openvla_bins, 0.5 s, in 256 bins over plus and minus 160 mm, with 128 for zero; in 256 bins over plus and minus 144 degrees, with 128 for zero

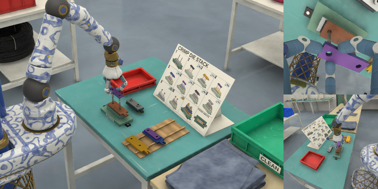R -138 -15 2118, -1 83 55, 60 45 -67, 28, tips 0 -22 131, 19 10 131, -19 10 131. Base. Camera 1279, 1 -84 -55

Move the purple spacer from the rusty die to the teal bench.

127 124 125 128 128 128 24 128 128 128 128 128 128 128 128 128 128 128 128
